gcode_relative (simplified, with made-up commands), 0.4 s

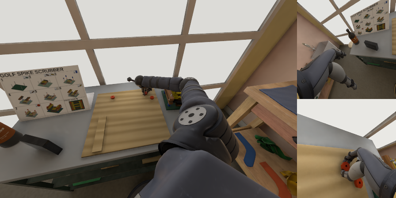R 526 -574 26, 0 0 -100, 22 -97 0, 25, tips 15 25 124, 24 65 126, 7 66 125, -10 41 64, -21 39 57. L 401 303 462, 0 0 -100, -100 0 0, 96, tips 15 12 123, 21 -106 124, 4 -106 125, -13 -107 122, -28 -104 102. Base. Head -52 44. Camera 100 -65 604, 44 -57 -70, -79 -61 0

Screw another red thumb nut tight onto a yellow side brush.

T1 G91 G1 X-12.8 Y-11.4 Z41.4 A0.0 B0.0 C-2.5 S10.2
T1 M100 (thumb) 0.0 0.9 -0.2
T1 M100 (ring) 0.1 -0.1 -3.4
T1 M100 (little) 0.0 0.2 -2.7
